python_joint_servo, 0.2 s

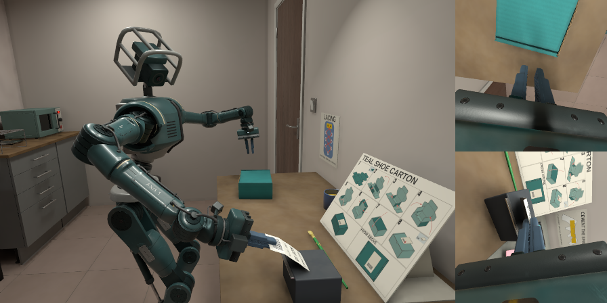R joints 59 94 -95 81 29 30 -30, 465 -584 136, 90 22 -37, 37 2 93, 0. L joints 72 53 -66 106 77 -97 -46, 471 253 178, 11 -1 -99, -99 8 -11, 14. Torso joints 408. Base. Camera 382 -1208 507, -2 98 -22, 100 1 -3
right.servo_j([1.023, 1.644, -1.660, 1.407, 0.507, 0.522, -0.528])
right.gripper.move(0.000)
left.servo_j([1.252, 0.927, -1.157, 1.845, 1.350, -1.696, -0.798])
left.gripper.move(0.014)
torso.move(0.408)
base.move(0.000, 0.000, 0.000)

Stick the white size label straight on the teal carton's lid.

right.servo_j([1.040, 1.748, -1.604, 1.608, 0.455, 0.405, -0.485])
right.gripper.move(0.001)
